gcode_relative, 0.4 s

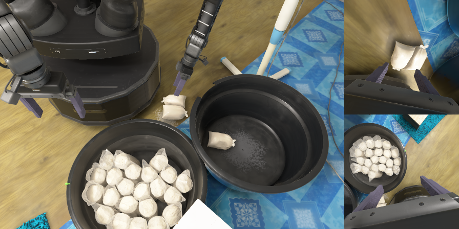R 501 44 484, 0 0 -100, 0 -100 0, 110. L 109 376 108, 32 -35 -88, 94 3 33, 78. Camera 881 358 1059, -55 0 -84, -1 100 0

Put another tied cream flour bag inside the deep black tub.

T2 G91 G1 X7.6 Y0.8 Z-47.8 A0.2 B0.0 C-1.6 S77.8
